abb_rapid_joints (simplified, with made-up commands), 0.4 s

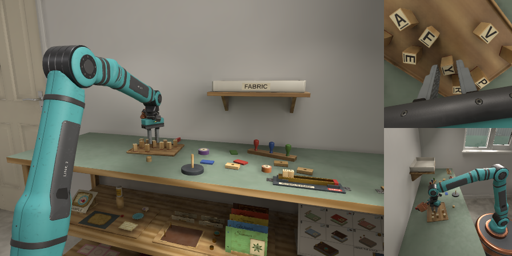R joints 3 15 93 0 71 -57, 799 -36 840, 0 0 -100, -81 59 0, 30. Base. Camera -366 -519 1163, 95 22 -20, 23 -97 -1
MoveAbsJ [2.8,15.4,93.3,0.2,71.1,-57.0], v10, fine, tool0;
g_MoveTo 29.9;
Set_base [0.0,0.0,0.0];

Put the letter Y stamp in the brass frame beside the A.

MoveAbsJ [2.8,15.5,93.4,0.2,71.1,-57.0], v10, fine, tool0;
g_MoveTo 0.0;
Set_base [-0.1,0.1,0.0];
